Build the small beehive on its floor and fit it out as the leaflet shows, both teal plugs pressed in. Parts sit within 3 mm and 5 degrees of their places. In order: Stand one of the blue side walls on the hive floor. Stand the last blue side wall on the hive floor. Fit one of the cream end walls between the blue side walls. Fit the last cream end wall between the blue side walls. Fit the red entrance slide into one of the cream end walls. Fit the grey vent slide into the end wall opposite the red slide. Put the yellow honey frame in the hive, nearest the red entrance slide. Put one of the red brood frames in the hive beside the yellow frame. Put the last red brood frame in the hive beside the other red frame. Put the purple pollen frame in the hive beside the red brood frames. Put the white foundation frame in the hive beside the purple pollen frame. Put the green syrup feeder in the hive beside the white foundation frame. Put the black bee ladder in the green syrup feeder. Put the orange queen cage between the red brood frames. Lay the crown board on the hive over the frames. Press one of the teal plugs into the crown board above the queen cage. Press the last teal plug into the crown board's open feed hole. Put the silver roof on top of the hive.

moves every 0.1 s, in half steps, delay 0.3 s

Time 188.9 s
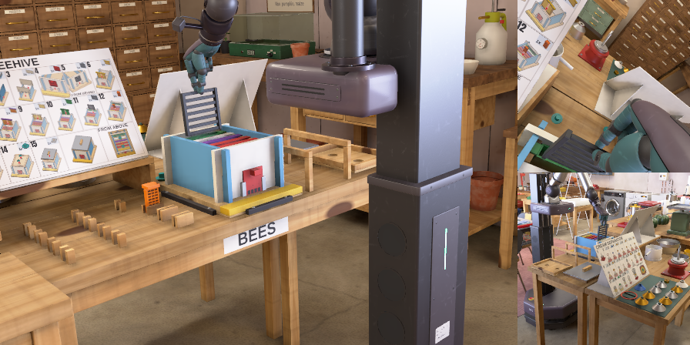C516 R456557654500600502442498581000t515536624i516552626m506545563r490543556l478542551e506432597

R503514497505498508500
R501514496
R503512499
R503506499499500502500
hold
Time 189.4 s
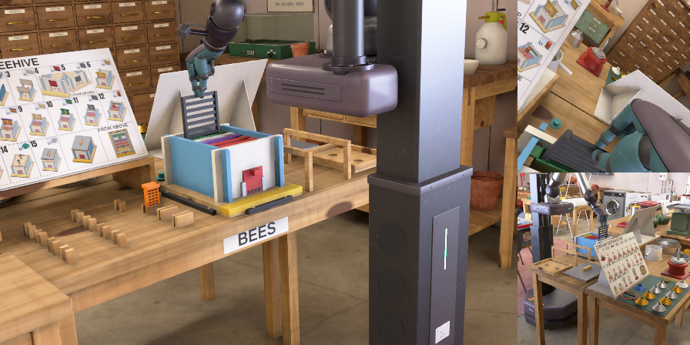C516 R456560654494600507441491580000t515536624i516552626m506545563r490543556l478542551e511433605

hold
hold
R503522499
R504548500499500502500
R504574500
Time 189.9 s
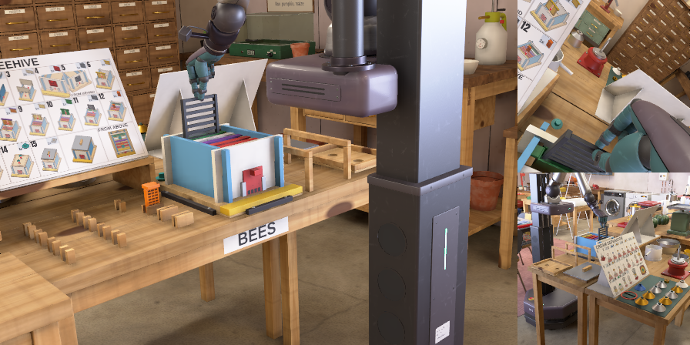C516 R456561654493600506441491580000t515536624i516552626m506545563r490543556l478542551e511434607

R504586500501500503500e478566575
R505586498e477568573
R506578496e479566563
R505562498
R503544497501500503500
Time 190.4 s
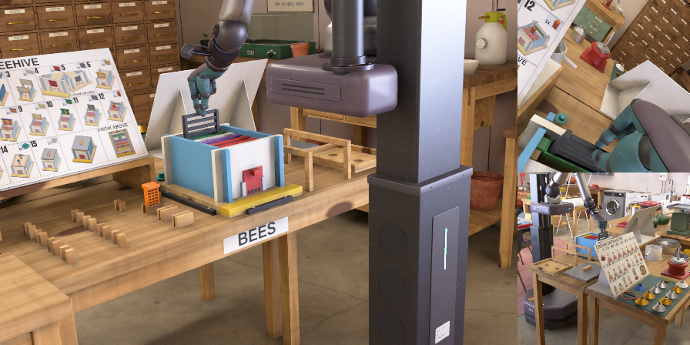C516 R456575654492599506441490580000t515536624i516552626m506545563r490543556l478542551e507444618

R503524499
hold
hold
R503500499
hold
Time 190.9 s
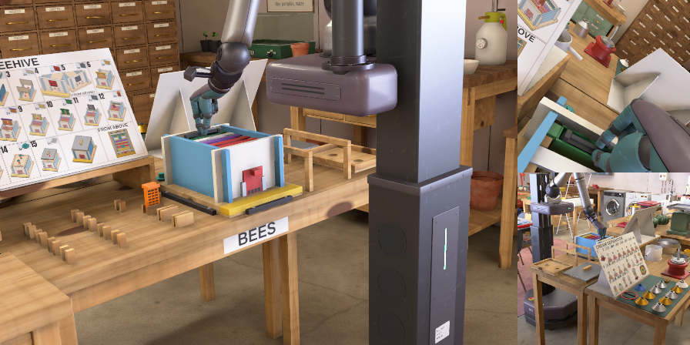C516 R456584654491599507441489580000t515536624i516552626m506545563r490543556l478542551e505452625

hold
Rt500496500i500499500l501500500
Rt501497499
Rt502498499
Rt502497499
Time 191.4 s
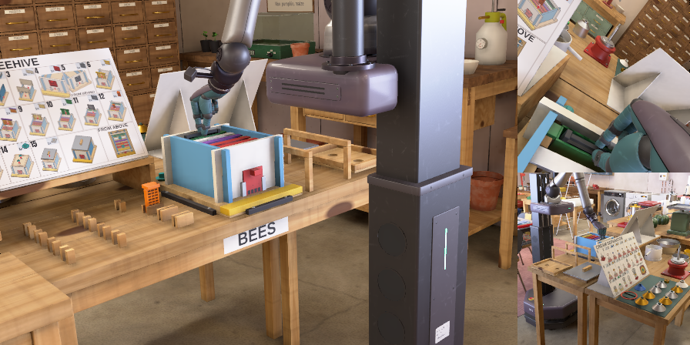C516 R457584654491599507441489580000t515535624i516552626m506545563r490543556l478542551e505452625

Rt501495500i500501500
Rt500492500
Rt498494500
Rt498498500
hold
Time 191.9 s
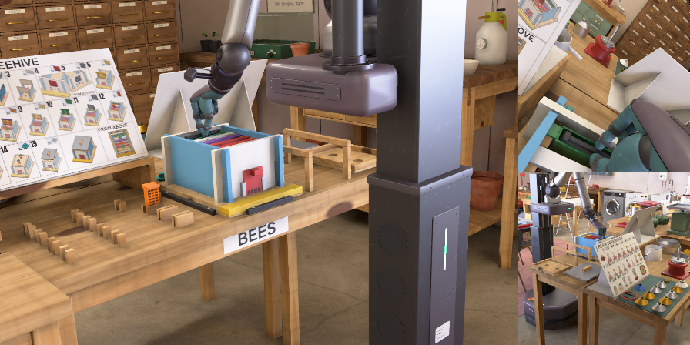C516 R457584654491599507441489580005t516528623i517550625m506545563r490543556l479542551e505452625

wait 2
R503488499
R503476499
R503470499
R503472499
R502482501
